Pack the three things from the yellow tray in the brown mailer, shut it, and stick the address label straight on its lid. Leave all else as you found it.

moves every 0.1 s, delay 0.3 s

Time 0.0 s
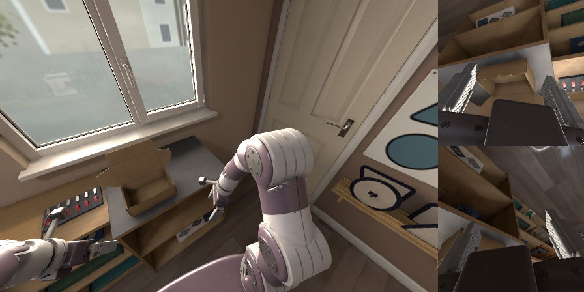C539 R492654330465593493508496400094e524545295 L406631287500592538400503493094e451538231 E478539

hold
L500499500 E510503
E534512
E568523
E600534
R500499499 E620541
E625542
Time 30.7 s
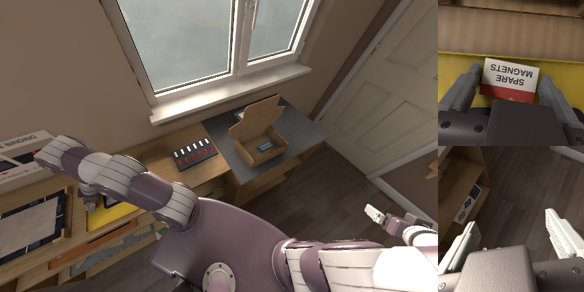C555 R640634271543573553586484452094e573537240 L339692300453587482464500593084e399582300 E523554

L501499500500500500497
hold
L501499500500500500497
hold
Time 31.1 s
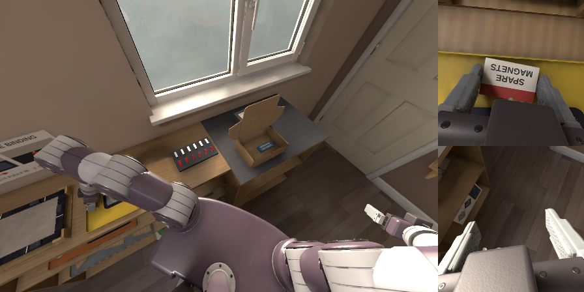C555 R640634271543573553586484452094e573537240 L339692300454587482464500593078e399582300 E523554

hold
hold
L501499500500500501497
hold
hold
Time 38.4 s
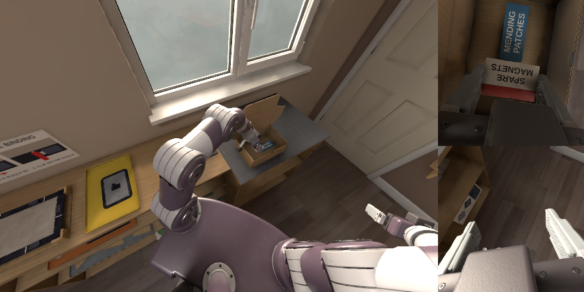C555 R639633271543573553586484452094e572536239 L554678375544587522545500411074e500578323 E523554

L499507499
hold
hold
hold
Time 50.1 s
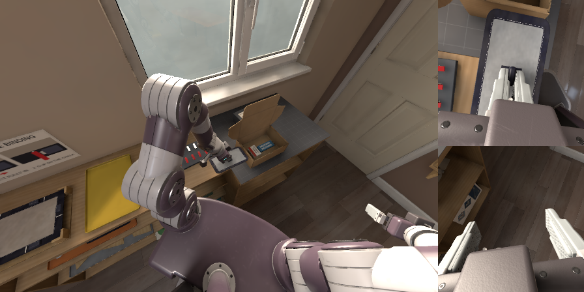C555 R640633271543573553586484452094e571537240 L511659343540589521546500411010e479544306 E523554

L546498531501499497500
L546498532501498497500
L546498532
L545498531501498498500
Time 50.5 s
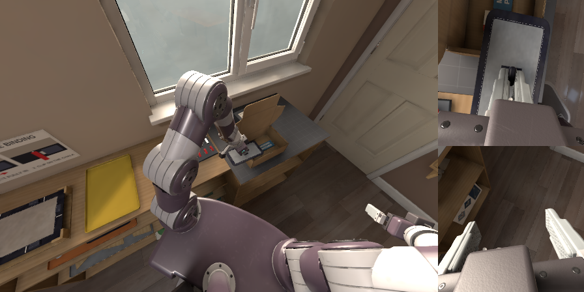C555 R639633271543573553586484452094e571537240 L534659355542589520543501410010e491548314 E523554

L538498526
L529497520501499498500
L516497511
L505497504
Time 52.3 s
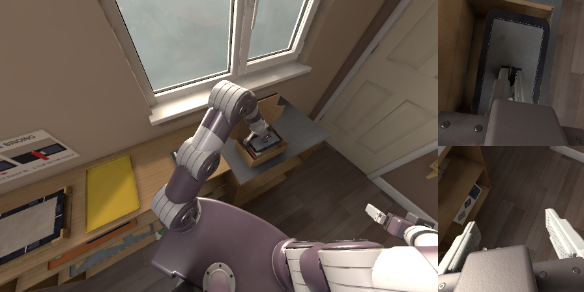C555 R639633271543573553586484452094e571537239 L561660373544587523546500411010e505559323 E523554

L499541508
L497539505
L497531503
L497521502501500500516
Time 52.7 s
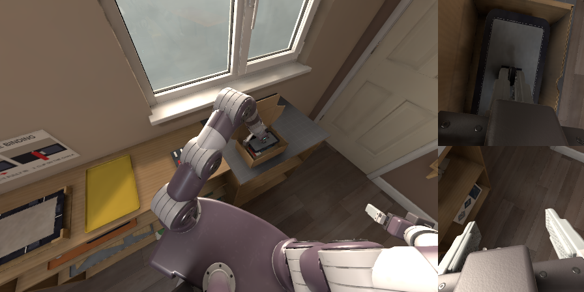C555 R639633271543573553586484452094e571537239 L563671380544587522546499411010e508569330 E523554

L498510501
L498503500
hold
hold
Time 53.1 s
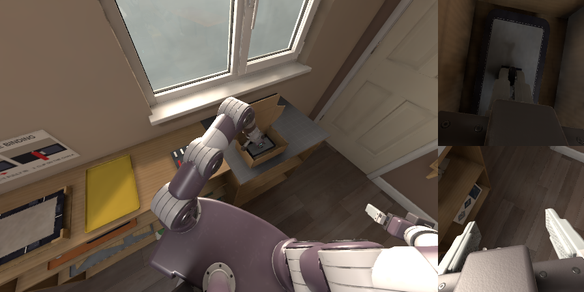C555 R639633271543573553586484452094e571537239 L562685381544587523546500411019e511579334 E523554

hold
Re501499500 Le500500501
R499495499e501496500 L499495500e500496501
R499488499e500489500 L499488500e500490501
R499481499e498484500 L499481499e500483500
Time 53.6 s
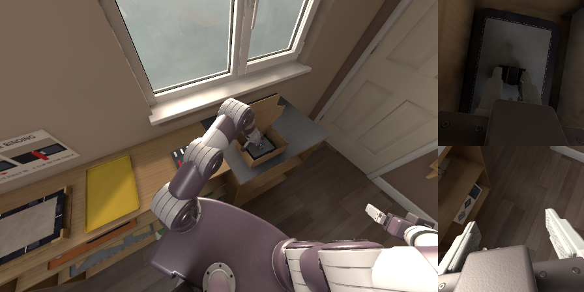C555 R639633271543573553586484452094e571537239 L562686382544587523546500411026e511580335 E523554

R498476499e496480500 L499476499e499479499
R498478499e498481500 L499478499e499481500
R499480500e499482500 L499481500e500482501
R499481500e501481500 L499481499e500482501
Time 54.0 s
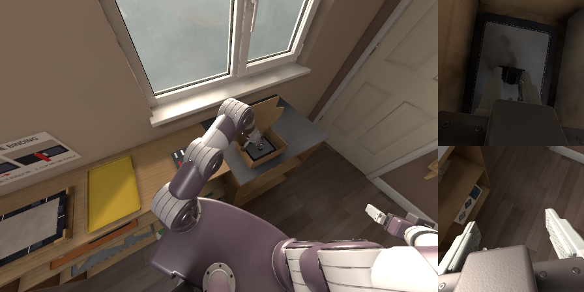C555 R639633271543573553586484452094e571537239 L562686382544587523546500411026e511580335 E523554

R499479500e500480500 L499480499e500481500
R499481499e500481500 L499480499e500482501
R498481499e501481500 L498481499e500482501
R499480499e501481500 L499481500e500482501
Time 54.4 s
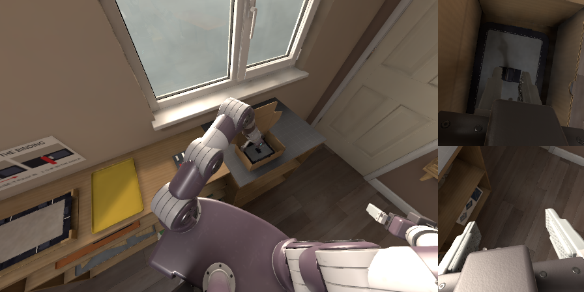C555 R639632271543573553586484452094e570537239 L562685382544587523546500411026e511579334 E523554

R499479499e500480500 L499480500e500482501
R499480500e500481500 L499480499e500482500
R498481500e500482500 L499481500e499482500
R498483499e501483500 L499483499e500484501
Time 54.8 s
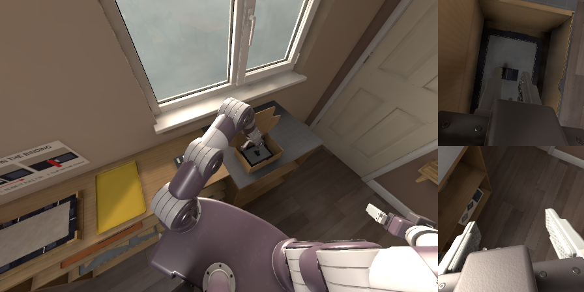C555 R639633271543573553586484452094e570537239 L562685382544587523546500411026e511580335 E523554

R499487499e504484500 L499487499e501487502
R499493499e505491500 L499493499e501493502
hold
hold
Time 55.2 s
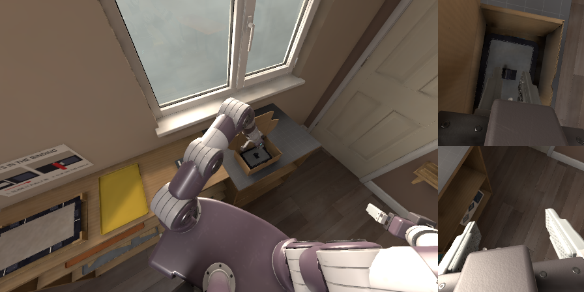C555 R639633271543573553586484452094e570537239 L562685382544587523546500411026e511580335 E523554

hold
hold
L495496490500502499503
L491492480500504499504
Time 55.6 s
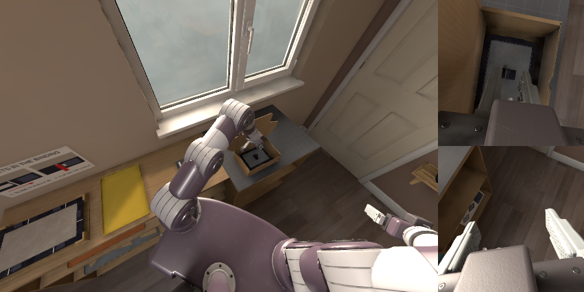C555 R639634271543573553586484452094e571537239 L562687381544587523546500411026e511581335 E523554

L487489470500506499500
L485487463500508499503
L484487460500508499500
Re501500500 L485488461499508499500e489482482
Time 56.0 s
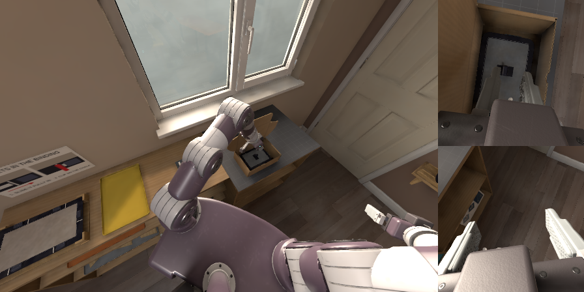C555 R639634271543573553586484452094e571537239 L560685378546586522543500410030e510578333 E523554

L487490468499506499500
L491493477499505499500
L494496487
hold
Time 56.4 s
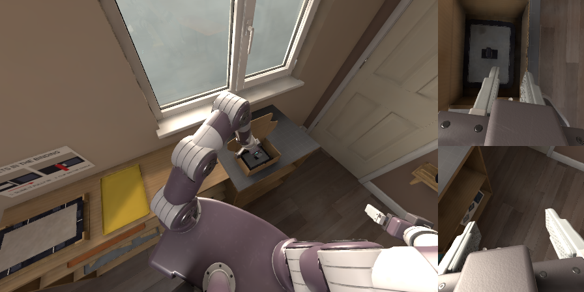C555 R639634271543573553586484452094e572537239 L555680363549585517533500406033e506569327 E523554

hold
hold
B500498502
B501493508
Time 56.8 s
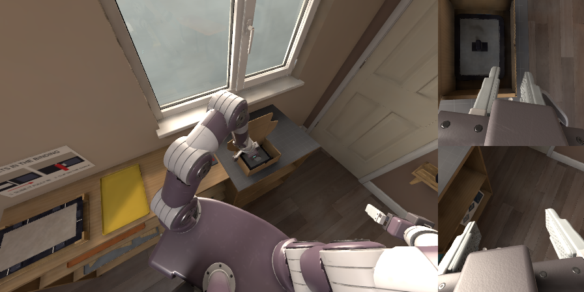C555 R639633271543573553586484452094e572537239 L552677357551585514529499404033e504566324 E523554

B502484516
L501499499 B504476525
B506468534
B507460542
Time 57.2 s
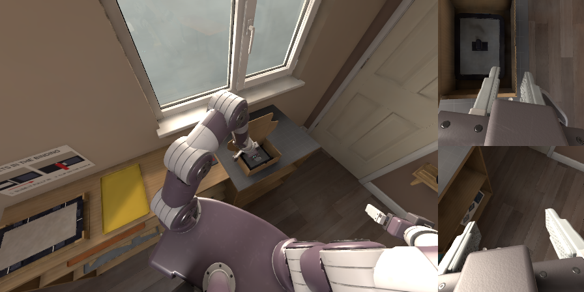C555 R640633271543573553586484452094e572537239 L553677356551585514529498404033e505566324 E523554

B508453549
B509448555
B511444560
B512439565
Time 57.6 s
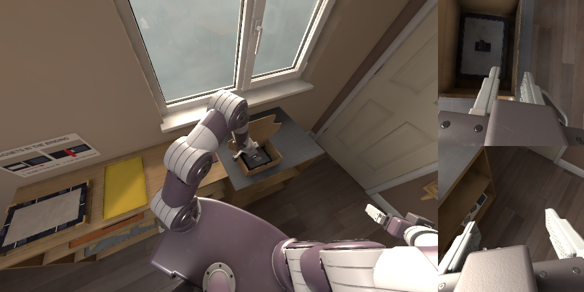C555 R640633271543573553586484452094e572537239 L553677356551585514529498404033e505566324 E523554

B513435569
B514433572
B514432573
B514431573
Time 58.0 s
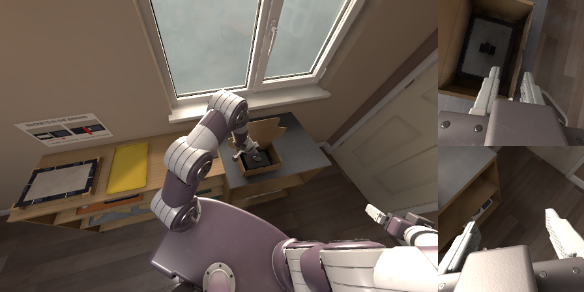C555 R640633271543573553586484452094e572537240 L553677357551585514529498404033e505566325 E523554

B514432572
B513433571
B513436568
B512440564
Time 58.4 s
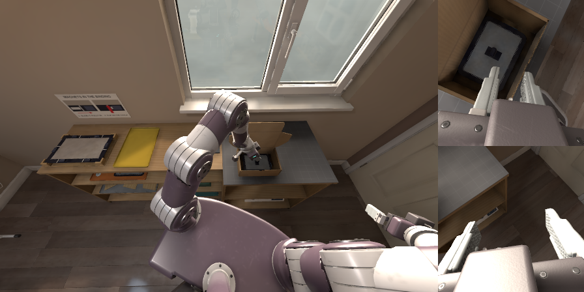C555 R639633271543573553586484452094e571537240 L552677357551585514529499404033e504566325 E523554

B511445559
B509450554
B508455547
B506462540
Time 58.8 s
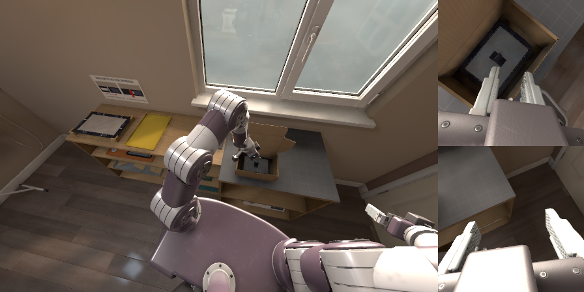C555 R639633271543573553586484452094e574536241 L552677357551585514529499404033e505566324 E523554

B505470532
B504478523
B502487514
B501495506
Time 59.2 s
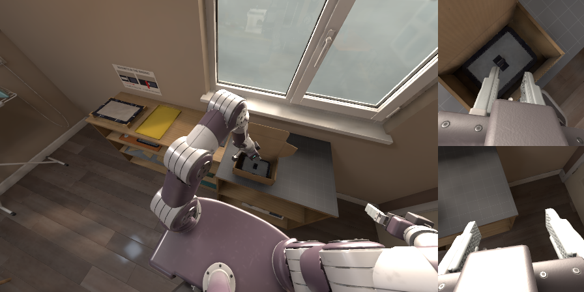C555 R639634271543573553586484452094e570536240 L552677357550585514529498404033e503566324 E523554

hold
hold
hold
hold
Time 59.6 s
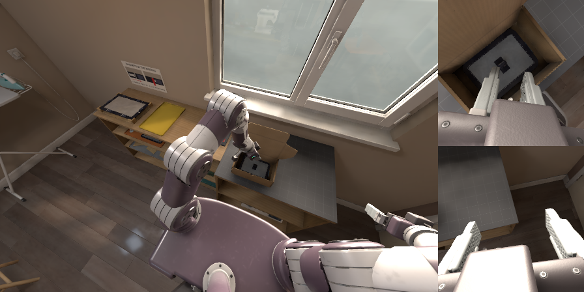C555 R639634271543573553586484452094e570536240 L551678357550585514529499404033e502566324 E523554

R497504508500495500495 L489495508500503500503
R493507519499490501487 L477491519500506499505
R489510529499486501500 L467487528500509498500
R487511534499483501491 L461486533500511498503
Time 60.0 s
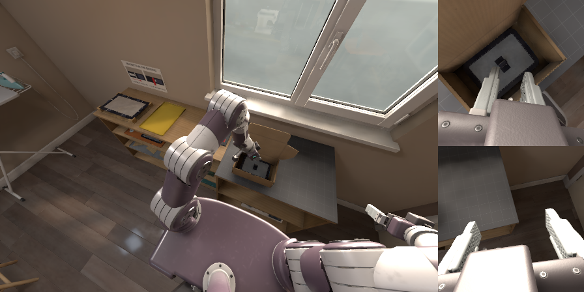C555 R640633271543573553586484452094e572537239 L552677356551585514529498404033e504566324 E523554

R487513535499482501500 L459485535500512498500
R488514534499482502492 L460485535501512498500
R488514534499482502500 L461487535501514498500
R488513534499481501494 L464489536501516498503
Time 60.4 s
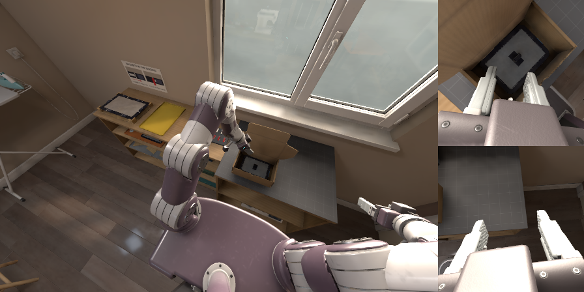C555 R636638282531575559594485470072e578539242 L540673367554584508517498402041e494564332 E523554

R487513534499481501500 L470494536500517498500
R487513534499482501494 L477499535500518497500
R488513534499482502500 L487505531501519497500
R489513533499482502496 L496509527501518497500
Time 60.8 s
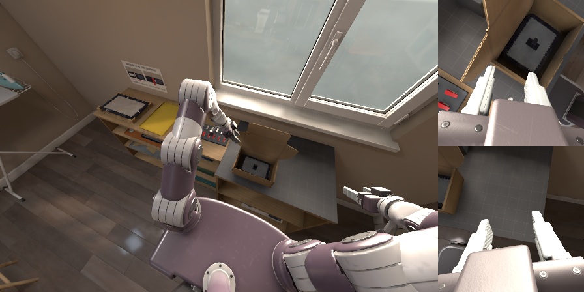C555 R632644297512577563599487496058e587543249 L524667383557582497496498400044e481567341 E523554

R489513533499482502500 L501510520501515498500
R488513533499482501500 L501507514501511498500
R488513532499482501500 L501503507501506498500
R488513531499482501496
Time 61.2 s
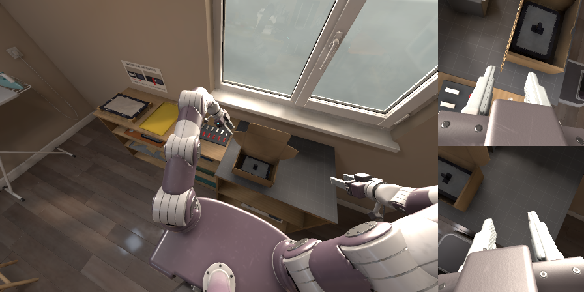C555 R627650311494578562597490523048e594549258 L518669396557580481469499405044e477584350 E523554

R488513532500482502500
R489513532500482502500
R489513532499482502500
R489513532499482501500
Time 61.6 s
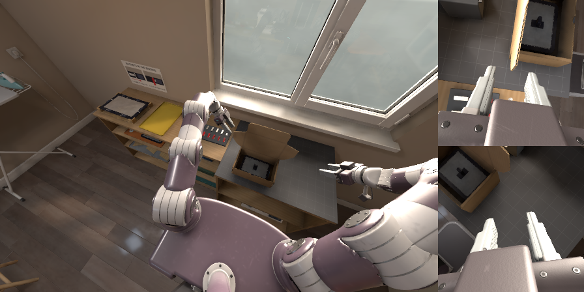C555 R622657325476580556587493548044e600557269 L518671400556579475459500409044e477595353 E523554

R489513532499482501500
R489513532500482502500
R489513532500482502500
R490512530499482501500
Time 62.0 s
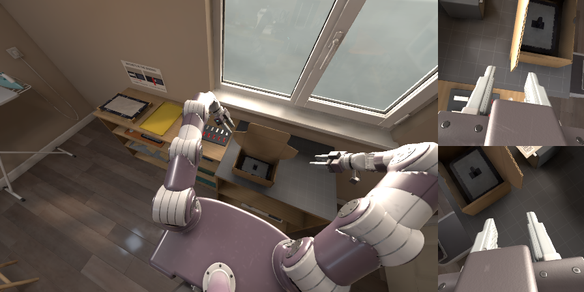C555 R618663339460580545571496570044e603568281 L518671400556579475460500408044e476594353 E523554

R491510525499485501500
R493508518500490501500
R496504509501495500500
hold
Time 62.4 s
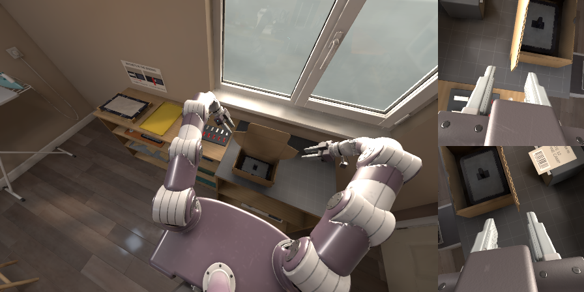C555 R614669353447579531550499587044e604585293 L518671400556579475460500408044e476594353 E523554

hold
hold
hold
hold
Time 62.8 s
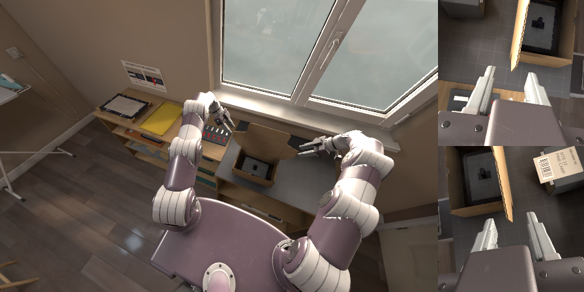C555 R613671358444579525541500591044e604594297 L518671400556579475460500408044e476594353 E523554

R497507500500499500500 L504507495
R493515501500499500494 L509514491500500500494
R489520502 L513519490
R487519504500500500496 L514519492500500500492
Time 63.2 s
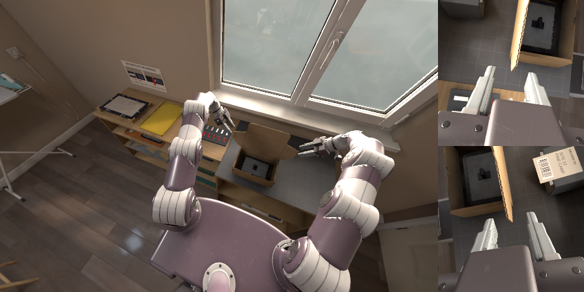C555 R613671358444579525541500591044e604594297 L518671400556579475460500408044e477594353 E523554

R487517504 L513518493
R489513504 L510514494
R493507501 L506508495
hold
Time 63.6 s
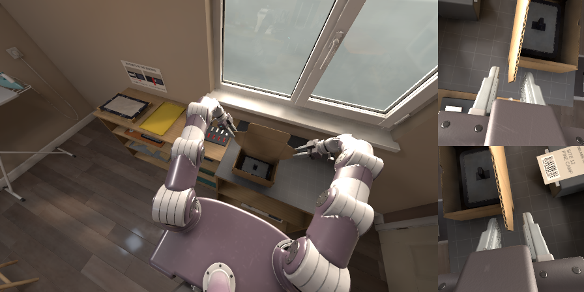C555 R608680360443579524540500592034e602599299 L523680397556579475460500409034e480597353 E523554

R499499499
R499499499500500500466 L499498499500499500466
L499499499
hold
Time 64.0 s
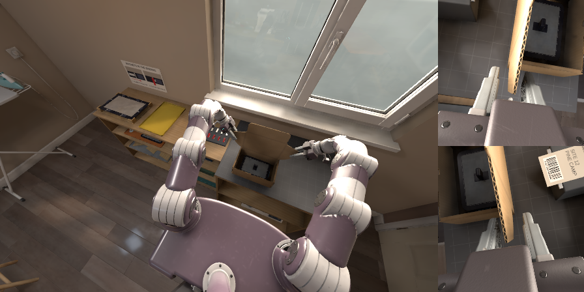C555 R606683361444579525540500592034e601601300 L526683396556579475460500409034e482599353 E523554

hold
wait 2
R499499497501505500500 L499499497501495500500
R497499495501511500500 L498499495501490500500
R495499492500515500500 L498499492500486500500
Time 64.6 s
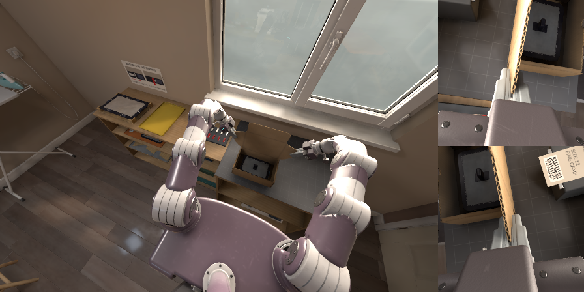C555 R606683361443579524540500592006e601601301 L526683396556579475460500408006e482599353 E523554

R495499491500517500500 L498499490500483500500
R494499491501519500500 L498499489501481500500
R493499491501519500500 L498499489501481499500
R492499490501518500500 L498500488501482499500
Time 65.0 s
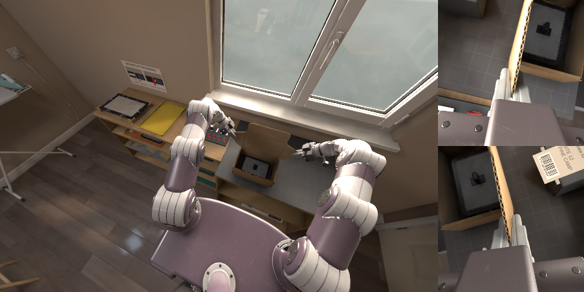C555 R605683360447579532552499586006e601594299 L525683394559579483472500404006e481592352 E523554

R492500490501518499500 L499500488502482500500
R491501491502519499500 L500500488502481500500
R491501492502519499500 L501500488502481499500
R490500492502518500500 L501500488501482498500
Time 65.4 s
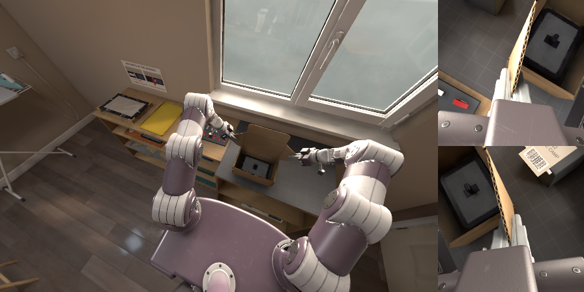C555 R603683357457578546571498570006e599584295 L525683391563578499497502400006e480582348 E523554

R490501493502517500500 L502500488501482498500
R490501494502518501500 L503501488502482498500
R489501494502518501500 L504501489502482498500
R489501495502518501500 L504500489501482498500
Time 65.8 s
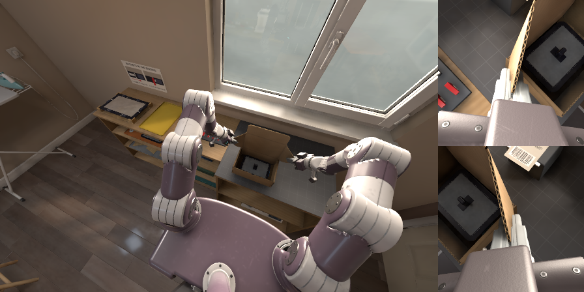C555 R599683354474576560589495544006e594578293 L525683386561576521528504404006e482577343 E523554

R489501496502518501500 L505500490501482497500
R489501497502517502500 L506501491501482497500
R489501498502517502500 L506500492501482497500
R489501499502518502500 L506500492501482497500
